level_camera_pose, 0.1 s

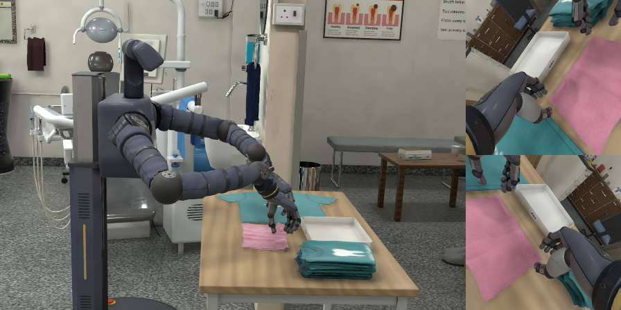R 176 636 1856, -2 100 -1, 90 2 44, 31, tips 15 24 124, 21 70 125, 4 70 126, -13 71 122, -28 73 109. L 182 642 2075, -3 100 1, -91 -3 42, 31, tips 15 -24 124, 21 -70 125, 4 -70 126, -12 -70 121, -28 -72 109. Base. Camera 705, 1 21 98, 100 -3 0
R544659714498600499590502544031t500500500i500500500m500500500r500500500l500500500 L545661769497600501409497542031t500500500i500500500m500500500r500500500l500500500 B500500500

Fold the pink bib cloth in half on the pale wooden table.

R546661714499600499595501531031i500499500r500500499 L547662767499600500404499529031
